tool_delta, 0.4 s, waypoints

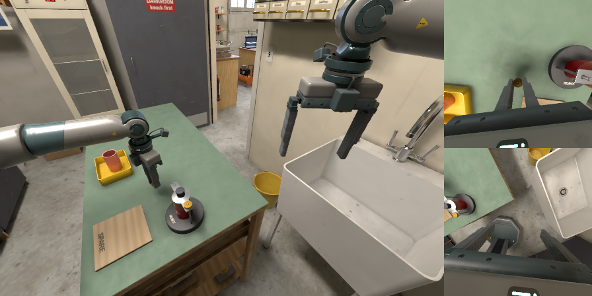R 218 256 330, 0 100 0, 100 0 -7, 128. L -265 515 464, 0 100 1, 76 1 -65, 23. Base. Camera 1437, 0 60 80, 100 0 0

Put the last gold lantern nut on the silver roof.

R500501500500500500500 L505535410500499393494 B500500500
